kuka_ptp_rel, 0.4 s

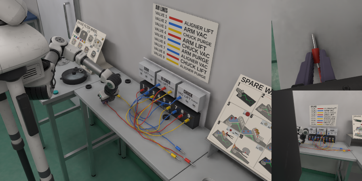R joints -52 97 112 126 108 96 -159, 624 65 15, 5 50 -87, 99 -10 0, 13. Torso joints 687. Camera -101 -963 917, 57 60 -55, 72 -69 -1

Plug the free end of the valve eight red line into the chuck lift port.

PTP_REL {A1 -2.07, A2 7.12, A3 -9.98, A4 2.84, A5 -7.18, A6 1.64, A7 9.34}
GRIP(0.0)
